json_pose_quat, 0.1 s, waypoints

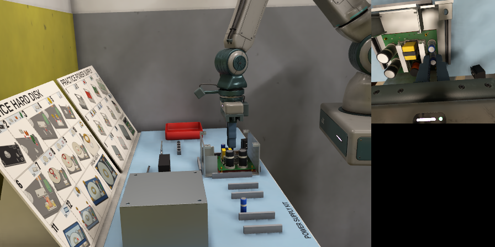R 448 94 66, 0 0 -100, 17 -98 0, 10. Base. Camera 422 1097 369, 15 -96 -24, -99 -14 -3
{"arm": {"position": [0.448, 0.094, 0.066], "rotation": [0.000, -0.996, -0.087, -0.001], "gripper": 0.010}, "base": [0.000, 0.000, 0.000]}

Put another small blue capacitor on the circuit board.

{"arm": {"position": [0.448, 0.094, 0.052], "rotation": [0.000, -0.996, -0.088, -0.001], "gripper": 0.000}}
